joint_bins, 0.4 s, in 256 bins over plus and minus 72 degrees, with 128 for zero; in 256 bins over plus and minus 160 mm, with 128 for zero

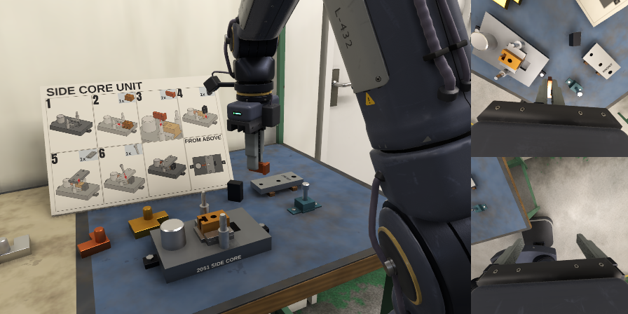R joints -4 7 17 85 -21 96 20, 393 -209 310, 0 0 -100, 0 -100 0, 110. L joints -12 17 -16 100 -17 63 46, 438 275 134, 1 0 -100, 68 -74 1, 7. Torso joints 487. Base. Camera -128 448 363, 91 -22 -35, -24 -97 -3

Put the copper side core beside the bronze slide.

128 128 128 128 128 128 128 255 134 121 116 131 129 127 157 0 128 128 128 128
